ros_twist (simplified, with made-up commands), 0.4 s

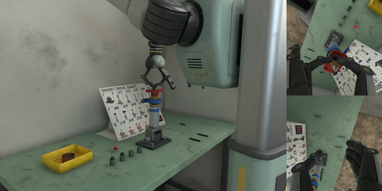R 457 -309 279, 0 0 -100, -85 -53 0, 63, tips 0 -41 144, 23 40 146, 0 40 146, -23 39 147. L 423 12 295, 1 3 -100, 74 67 3, 9, tips 0 16 129, 23 -91 138, 0 -11 131, -23 -91 138. Base. Camera -437 635 423, 83 -54 -16, -55 -84 0

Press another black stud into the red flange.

right_twist: {linear: {x: 0.000, y: 0.000, z: 0.000}, angular: {x: 0.00, y: 0.00, z: 0.00}}
right_gripper: {position: 0.064}
right_thumb: {thumb_x: 0.000, thumb_y: 0.000, thumb_z: 0.000}
right_index: {index_x: 0.000, index_y: 0.000, index_z: 0.000}
right_middle: {middle_x: 0.000, middle_y: 0.000, middle_z: 0.000}
right_ring: {ring_x: 0.000, ring_y: 0.000, ring_z: 0.000}
left_twist: {linear: {x: 0.001, y: 0.001, z: -0.041}, angular: {x: 0.00, y: 0.00, z: 0.00}}
left_gripper: {position: 0.000}
left_thumb: {thumb_x: 0.000, thumb_y: 0.000, thumb_z: 0.000}
left_index: {index_x: 0.000, index_y: 0.000, index_z: 0.000}
left_middle: {middle_x: 0.000, middle_y: 0.000, middle_z: 0.000}
left_ring: {ring_x: 0.000, ring_y: 0.000, ring_z: 0.000}
cmd_vel: {linear: {x: 0.000, y: 0.000}, angular: {z: 0.000}}
